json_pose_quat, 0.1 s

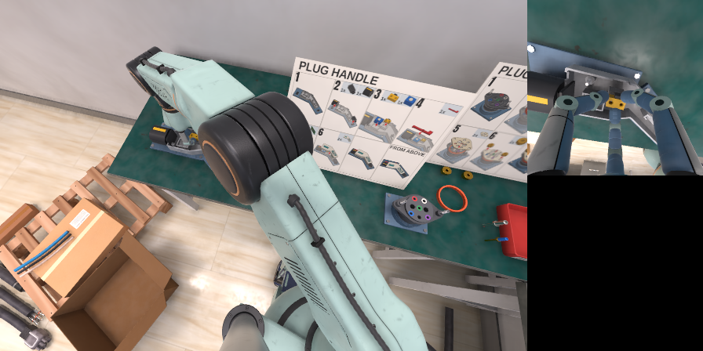R 256 601 58, 3 0 -100, -6 -100 0, 20, tips 0 -19 146, 16 9 145, -14 8 145. Base. Camera 28 235 642, 32 16 -93, 45 -90 0
{"arm": {"position": [0.256, 0.601, 0.058], "rotation": [0.001, 0.999, -0.028, 0.016], "gripper": 0.020, "thumb": [0.000, -0.019, 0.146], "index": [0.016, 0.009, 0.145], "middle": [-0.014, 0.008, 0.145]}, "base": [0.000, 0.000, 0.000]}

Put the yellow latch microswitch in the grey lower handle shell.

{"arm": {"position": [0.257, 0.601, 0.051], "gripper": 0.005, "thumb": [0.001, -0.016, 0.144], "index": [0.010, 0.005, 0.142], "middle": [-0.012, 0.006, 0.144]}}
